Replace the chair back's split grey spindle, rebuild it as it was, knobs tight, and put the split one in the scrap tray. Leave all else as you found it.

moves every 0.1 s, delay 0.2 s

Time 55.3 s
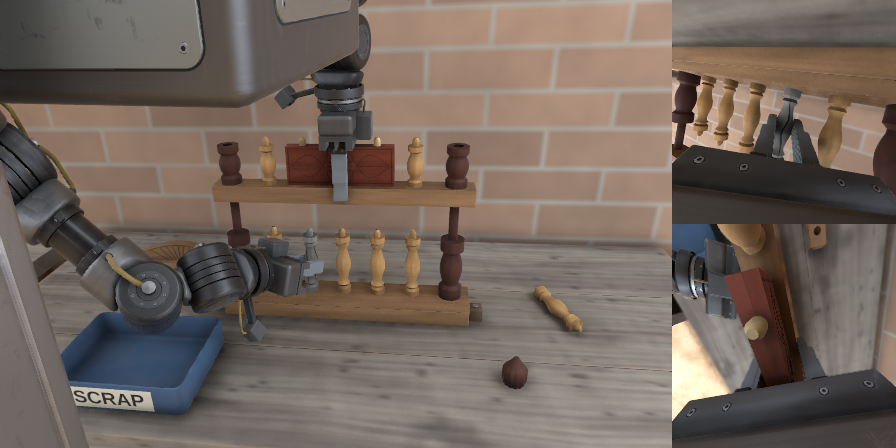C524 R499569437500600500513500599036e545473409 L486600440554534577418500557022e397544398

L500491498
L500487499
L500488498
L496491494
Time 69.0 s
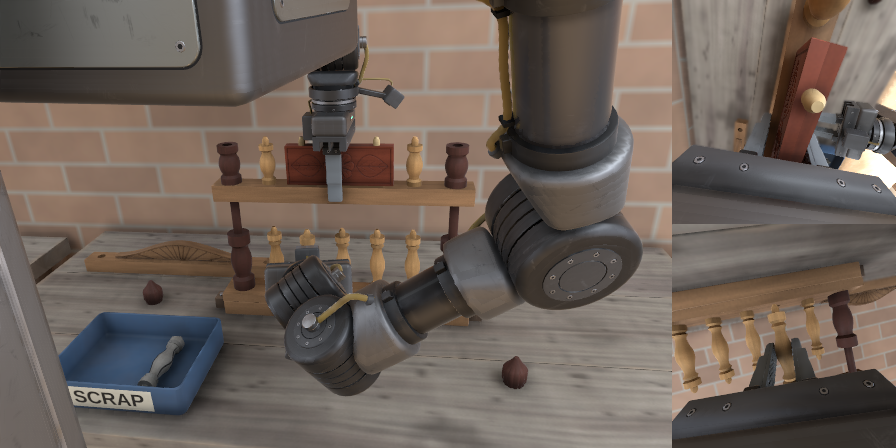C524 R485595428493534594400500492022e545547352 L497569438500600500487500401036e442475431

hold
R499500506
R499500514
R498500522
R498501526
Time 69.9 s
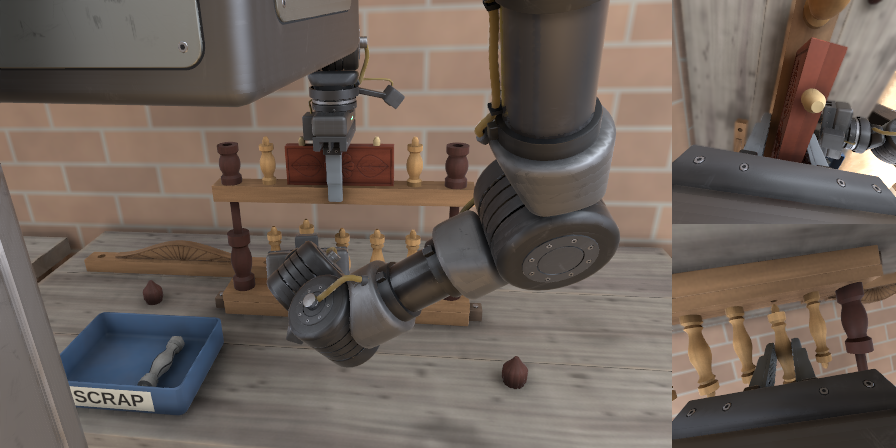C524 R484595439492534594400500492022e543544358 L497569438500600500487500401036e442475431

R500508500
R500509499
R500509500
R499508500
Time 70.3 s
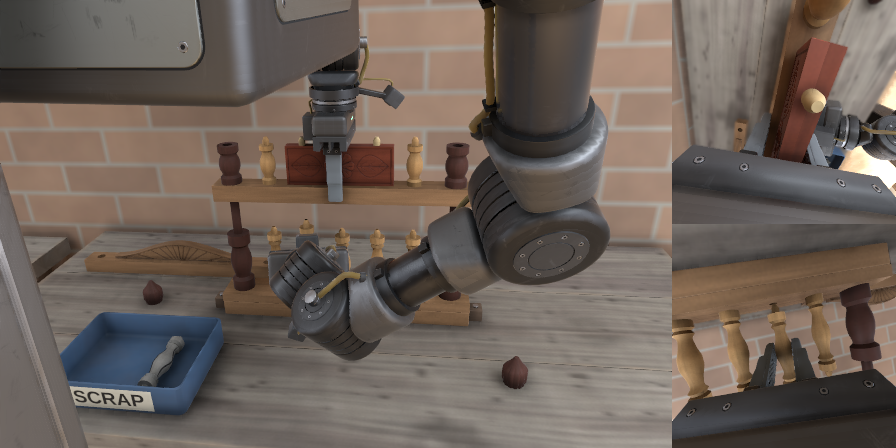C524 R484598441492534594400500491022e542545358 L497569438500600500487500401036e442475431

R500505500499500500500
hold
hold
R500501500500500500514
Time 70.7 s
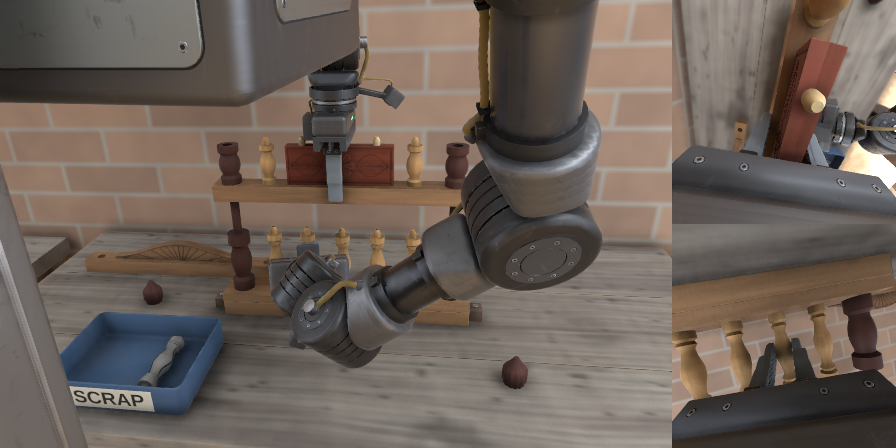C524 R484600441492534594400500492022e541545357 L497569438500600500487500401036e442475431

hold
hold
R500500500
R500500498
R501500491
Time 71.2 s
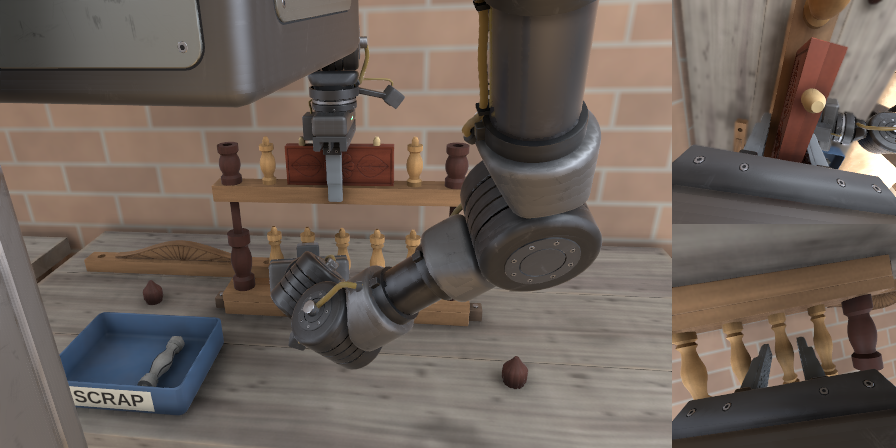C524 R484600441492534594400500492036e540546357 L497569438500600500487500401036e442475431

R502500481 L500500501
R502500472e508503489 L500504501
R503501467498499499516 L500511501
R509503467491497494500 L499519501
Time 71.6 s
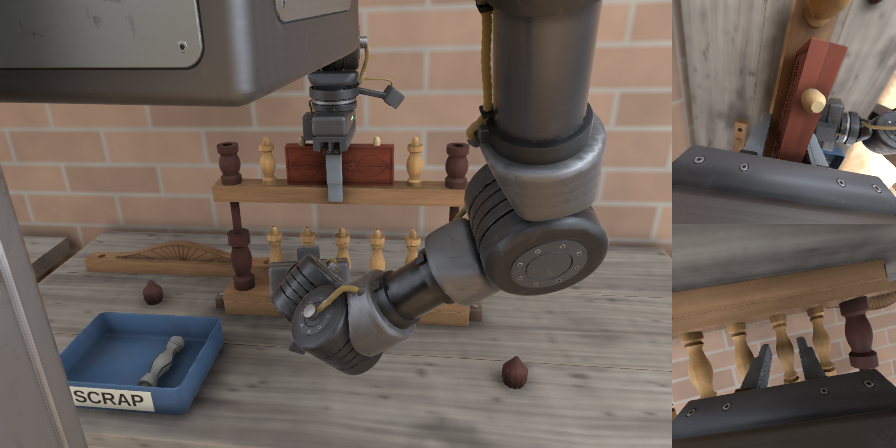C524 R485600437492534594400500492036e542546355 L497570438500600500487500401036e442475431

R517504470482493488500 L499523501
R534503471477484480500 L500522501
R551502470474475475500 L501517501
R566499468476472474500 L501513501
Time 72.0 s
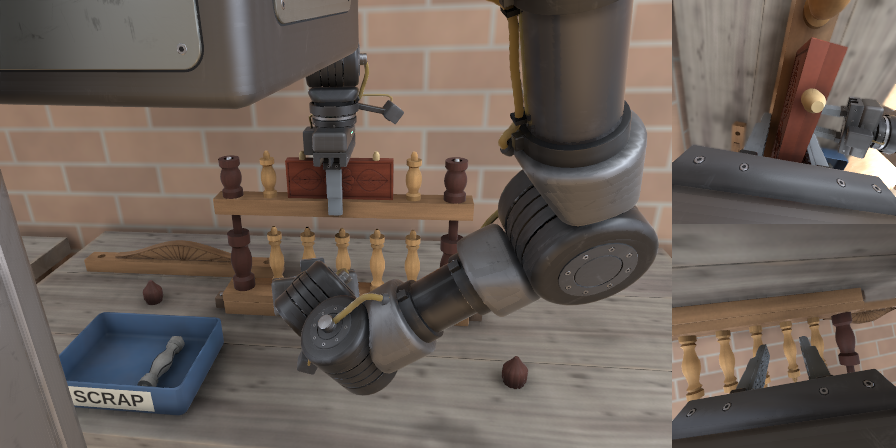C524 R488601424491546588401506487050e551545352 L497576438500600500487500401036e443480430

R572497467479472477500e579429503 L501510501
R573497467481474481500e565430499 L499509501
R575497467480475481500e552433498 L499507501
R575500467477474480500e537439504 L499505501
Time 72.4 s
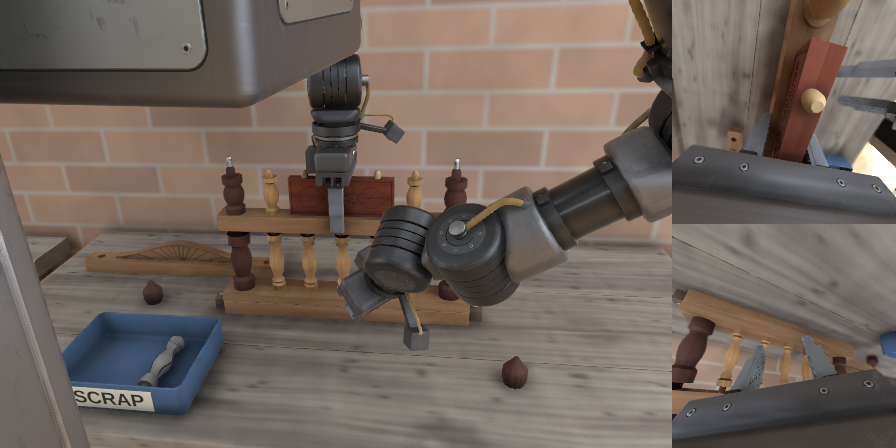C524 R512601412485575565419528449052e583522355 L497583438500600500487500401036e445484428

R574503467473472479500e521447515
R565509471469473481500e503461531
R552514476468477484500e488477541
R531515486475486490500
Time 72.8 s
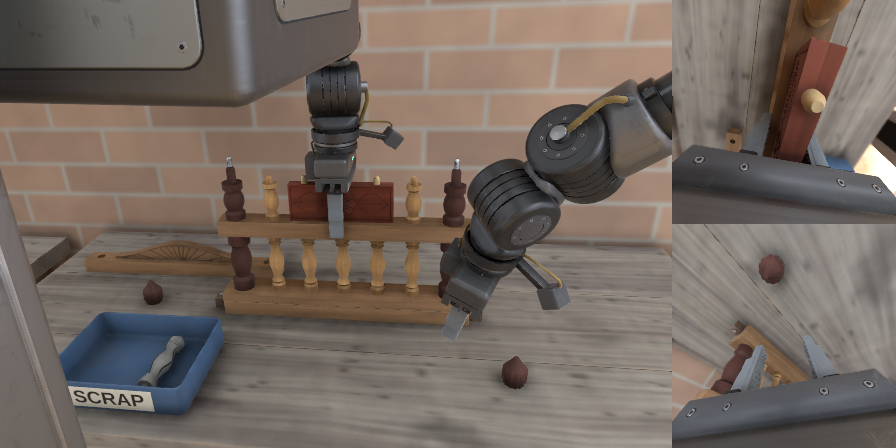C524 R541601398489593535452526416052e599498357 L497584438500600500487500401036e445485427

R514514494485494495500
R504510498
hold
hold
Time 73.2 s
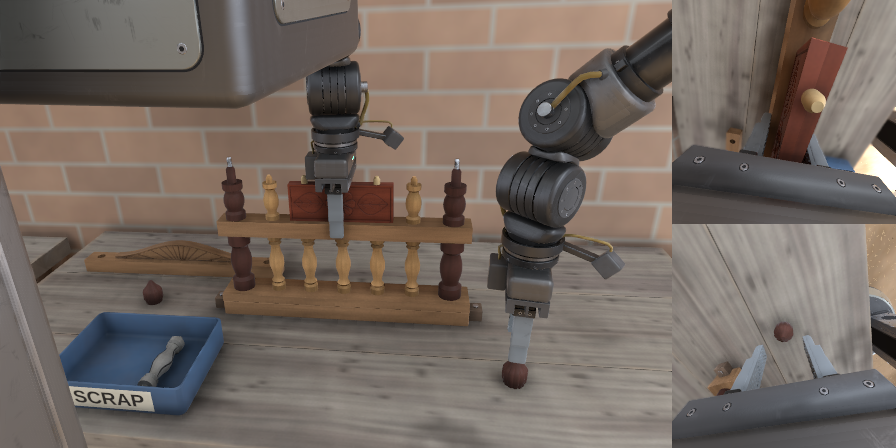C524 R555607392499600501475501403052e594494369 L497584438500600500487500401036e445485427

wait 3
R500500501
R500500502
hold
hold
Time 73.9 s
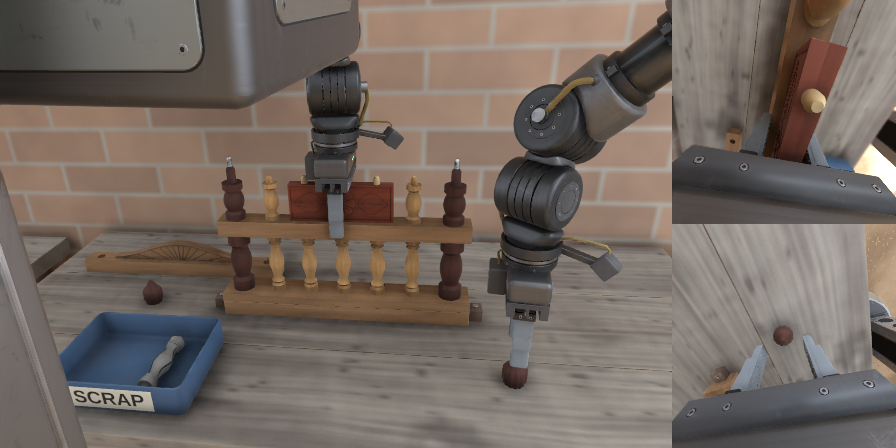C524 R555608392500600500475500403052e593494369 L497584438500600500487500401036e445486427

hold
L500501501500500500519
hold
hold
hold
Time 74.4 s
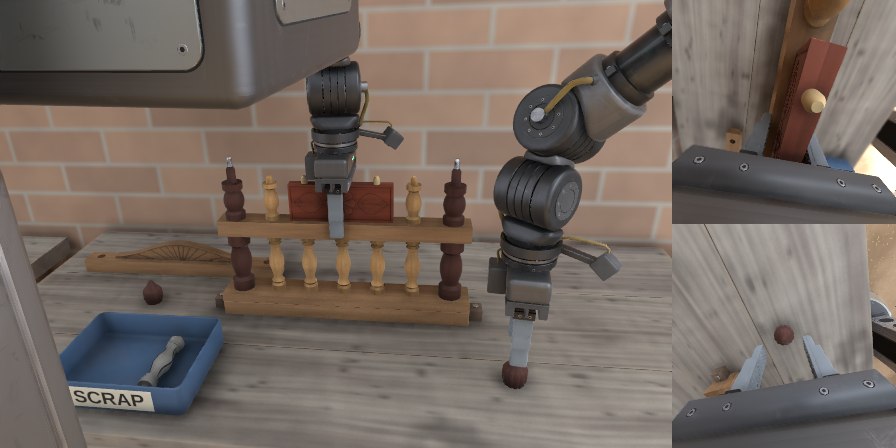C524 R555608392500600500474500403052e593494370 L497584438500600500487500401036e445486427

hold
hold
L500495499
L500487499
